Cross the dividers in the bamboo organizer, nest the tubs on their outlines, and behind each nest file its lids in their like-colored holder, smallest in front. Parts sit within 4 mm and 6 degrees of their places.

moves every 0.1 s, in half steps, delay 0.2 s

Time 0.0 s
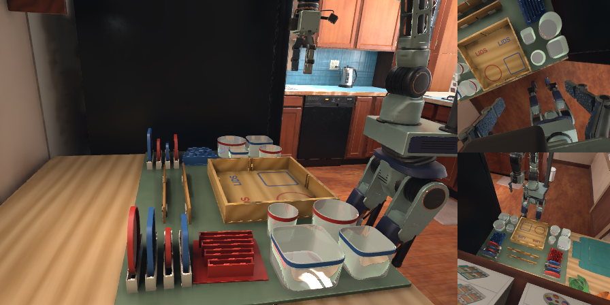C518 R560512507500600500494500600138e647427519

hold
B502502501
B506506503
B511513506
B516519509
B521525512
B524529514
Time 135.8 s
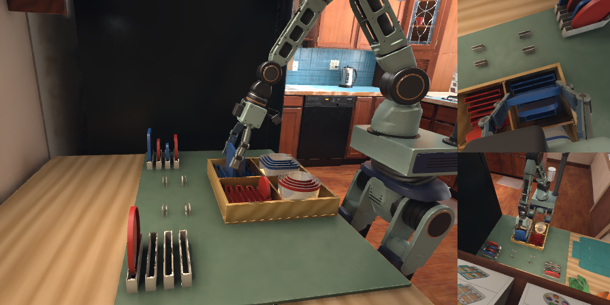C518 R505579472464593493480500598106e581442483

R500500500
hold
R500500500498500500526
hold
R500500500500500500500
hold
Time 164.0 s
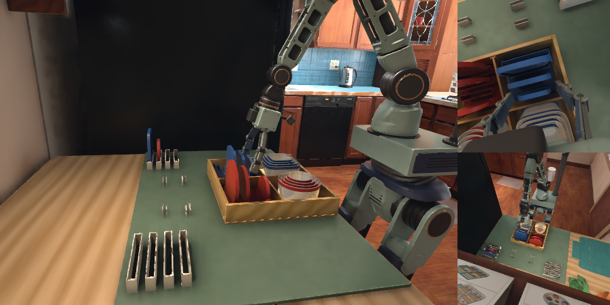C518 R520581475474596495480500598101e587439484

R483416510
R470430516500500502500
R453454520
R431480531e472516526
R412494540500500502500
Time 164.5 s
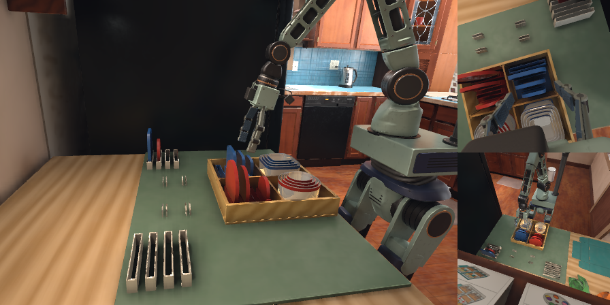C518 R514562478473596495480500598101e596434486

R399500547499500504500
R393500548499500504500
R390500552499502506500
R390502554
R392500552499500506500
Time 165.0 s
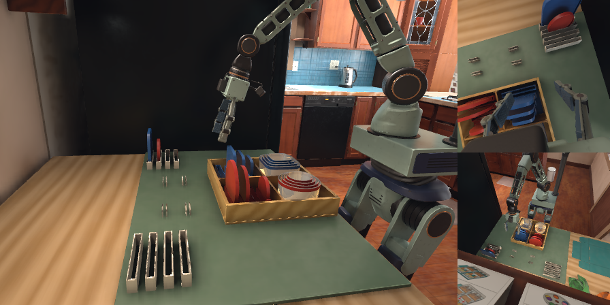C518 R490562489472596494480500598101e580445495

R390502550
R388504549501500506500
R390508550501502506500
R399514545499502506500
R408522540499500506500
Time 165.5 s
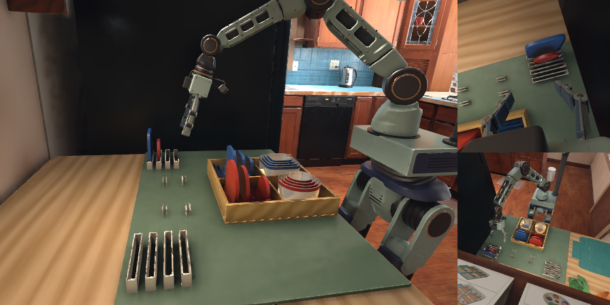C518 R460562503469595494480500598101e561466501

R434528527
R466528514
R485516504
R494506501
hold
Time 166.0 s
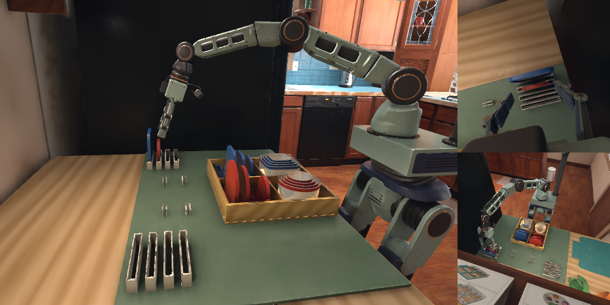C518 R443569512467594493480500598101e551486503

hold
R496520499
R492544499
R492558499
R494556499
